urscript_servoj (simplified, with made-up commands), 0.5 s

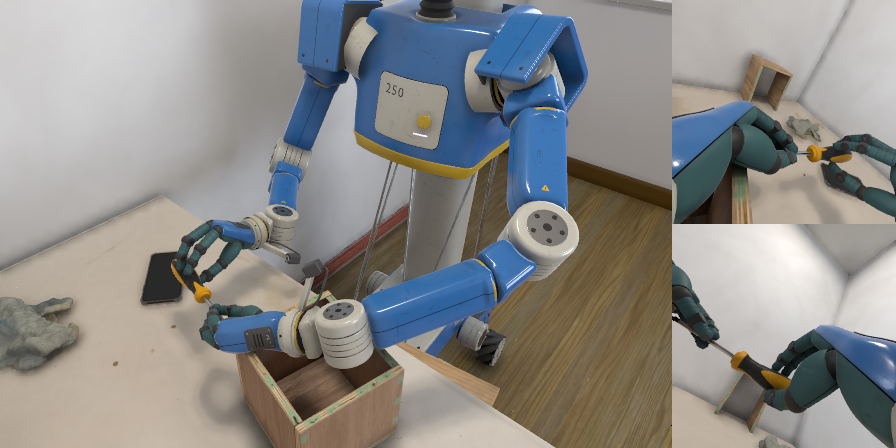R joints 11 19 -34 102 -82 -44 100, 633 -112 859, 94 -1 -34, 33 -12 94, 27, tips 15 20 124, 24 60 126, 7 65 125. L joints 54 38 -55 65 137 -37 -4, 670 1 859, -28 -88 -39, -95 31 -2, 0, tips 15 -42 124, 23 -50 124, 6 -54 125. Torso joints 517. Base. Camera 1004 483 1443, -64 -49 -59, -61 79 0
right: servoj([0.1979, 0.3327, -0.5961, 1.7814, -1.4379, -0.7663, 1.7516])
right: rq_move(183)
right: set_thumb([0.015, 0.020, 0.124])
right: set_index([0.024, 0.060, 0.126])
right: set_middle([0.007, 0.065, 0.125])
left: servoj([0.9433, 0.6587, -0.9605, 1.1361, 2.3843, -0.6396, -0.0650])
left: rq_move(255)
left: set_thumb([0.015, -0.042, 0.124])
left: set_index([0.023, -0.050, 0.124])
left: set_middle([0.006, -0.054, 0.125])
set_torso([0.517])
set_base([0.000, 0.000, 0.0000])

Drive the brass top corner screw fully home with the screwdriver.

right: servoj([0.2549, 0.3118, -0.5181, 1.9419, -0.7343, -0.9089, 1.1984])
right: rq_move(234)
right: set_thumb([0.017, 0.045, 0.119])
right: set_index([0.022, 0.050, 0.122])
right: set_middle([0.006, 0.051, 0.121])
left: servoj([0.9194, 0.6348, -0.9352, 1.1064, 2.4119, -0.6624, -0.0863])
left: rq_move(227)
left: set_thumb([0.015, -0.034, 0.125])
left: set_index([0.024, -0.059, 0.126])
left: set_middle([0.006, -0.060, 0.125])
set_base([0.000, 0.000, 0.0001])
